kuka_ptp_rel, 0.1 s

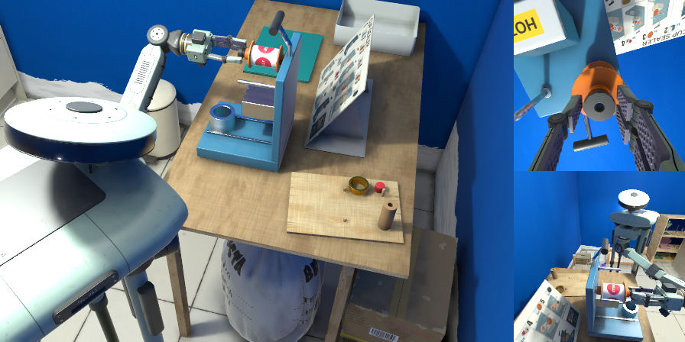R joints -69 80 48 57 37 85 -101, 788 276 285, 50 -87 0, 83 48 28, 43. Torso joints 616. Base. Camera -166 -694 1196, 51 47 -72, 69 -72 2

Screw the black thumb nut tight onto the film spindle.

PTP_REL {A1 -0.50, A2 1.06, A3 2.27, A4 -0.40, A5 -2.04, A6 -0.38, A7 -11.29}
